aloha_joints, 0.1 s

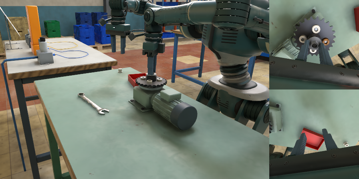R joints 112 60 -103 106 -78 93 -160, 439 -293 192, 0 0 -100, 42 -91 0, 44. L joints 102 4 -97 91 -79 84 -145, 398 -68 147, 1 0 -100, -78 -63 0, 27. Torso joints 406. Base. Camera 885 651 405, -46 -81 -37, -87 49 1
[1.775, 0.064, -1.687, 1.581, -1.373, 1.464, -2.534, 0.25, 1.956, 1.051, -1.805, 1.843, -1.367, 1.617, -2.800, 0.40, 0.406, 0.000, 0.000, 0.000]

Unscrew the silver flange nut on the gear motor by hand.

[1.776, 0.062, -1.688, 1.581, -1.374, 1.464, -2.531, 0.00, 1.956, 1.052, -1.805, 1.843, -1.367, 1.617, -2.800, 0.40, 0.406, 0.000, 0.000, 0.000]
